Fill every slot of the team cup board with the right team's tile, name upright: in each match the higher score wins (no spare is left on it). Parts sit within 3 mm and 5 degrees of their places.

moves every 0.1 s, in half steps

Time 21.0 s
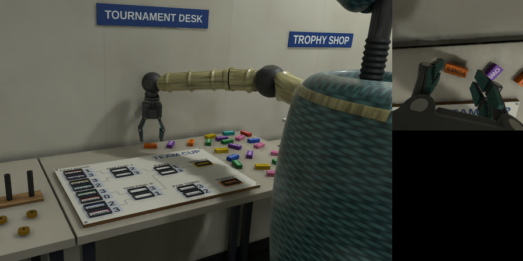C517 R457626636500600500599500517070e567554591

R497508497
R495514497
R497520497
R499520498500502500500
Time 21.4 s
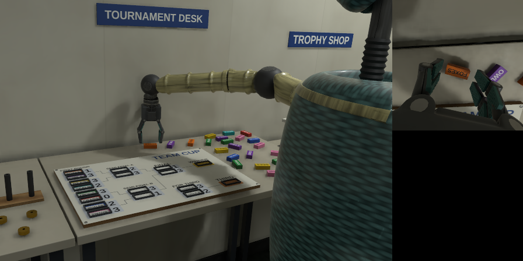C517 R457628636500600500599500517070e566555591

R500520500
R500514500
R500510498
hold
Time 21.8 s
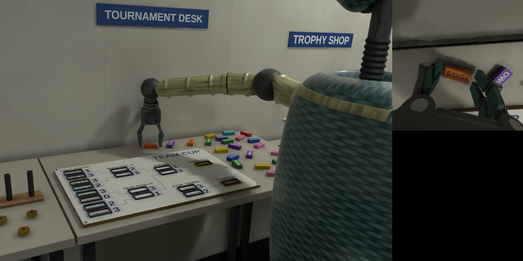C517 R456632636500600500599500516070e566557591

hold
R498498500500500500473
hold
hold
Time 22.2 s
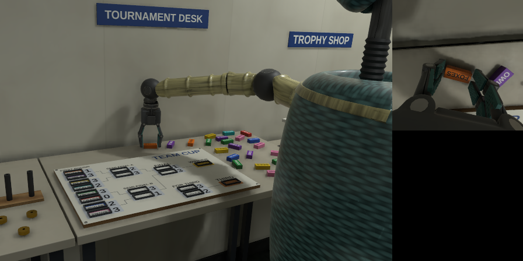C517 R456632636500600500599500516055e566557591

hold
hold
hold
R500488500
R500474500
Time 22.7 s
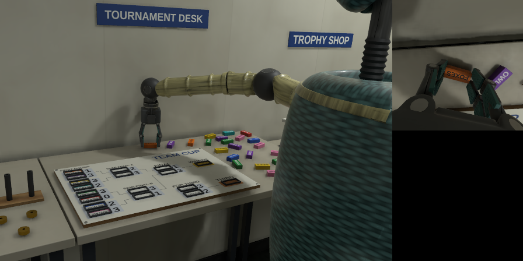C517 R456631636500600500599500516055e566556591

R497458495500504500500
R493450488500510500500
R482450473500526500500
R470456455500542500500
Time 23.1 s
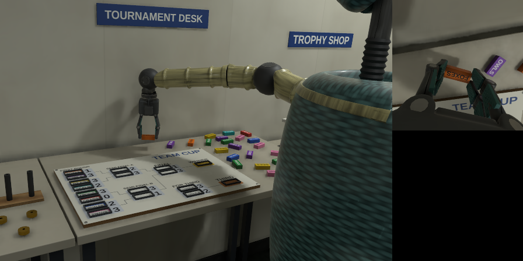C517 R454621632500600500600500502055e566551590

R456474436500560500500
R445486424498574500500
R440496417498580500500
R439500415500584500500
